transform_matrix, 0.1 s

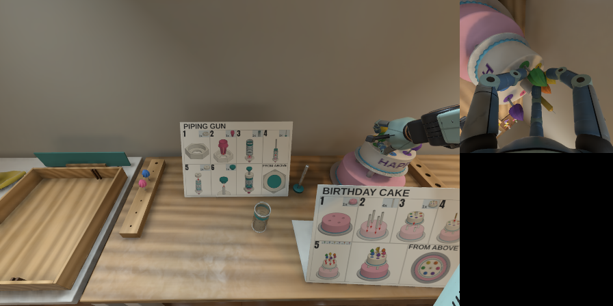R 512 -372 1058, 68 -33 -66, 53 -40 74, 32, tips 0 -27 146, 23 14 146, -16 10 147. Base. Head -6 42. Camera 60 202 1446, 74 -7 -67, -10 -100 0
matrix: 0.507 0.534 0.676 0.512 0.857 -0.399 -0.327 -0.372 0.095 0.745 -0.660 1.058; gripper: 0.032; thumb: 0.000 -0.027 0.146; index: 0.023 0.014 0.146; middle: -0.016 0.010 0.147
base: 0.000 0.000 0.000
head: -0.097 0.740

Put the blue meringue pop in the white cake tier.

gripper: 0.035; thumb: 0.000 -0.026 0.146; index: 0.023 0.013 0.146; middle: -0.023 0.013 0.147
